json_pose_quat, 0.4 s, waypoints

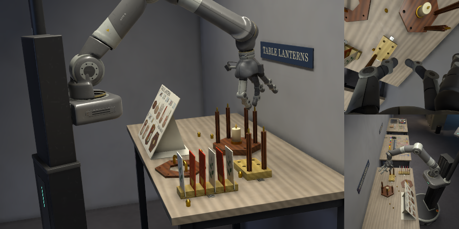R 601 -303 251, 12 2 -99, 96 26 12, 18, tips 0 -22 176, 30 125 157, 0 19 178, -30 125 157. Base. Camera -483 -1592 614, 48 85 -23, 86 -50 -6
{"arm": {"position": [0.601, -0.303, 0.251], "rotation": [0.040, 0.605, 0.794, 0.044], "gripper": 0.018, "thumb": [0.000, -0.022, 0.176], "index": [0.030, 0.125, 0.157], "middle": [0.000, 0.019, 0.178], "ring": [-0.030, 0.125, 0.157]}, "base": [0.000, 0.000, 0.000]}

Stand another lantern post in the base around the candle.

{"arm": {"position": [0.498, -0.408, 0.237], "rotation": [0.039, 0.612, 0.788, 0.047], "index": [0.030, 0.124, 0.157], "middle": [0.000, 0.020, 0.178]}}
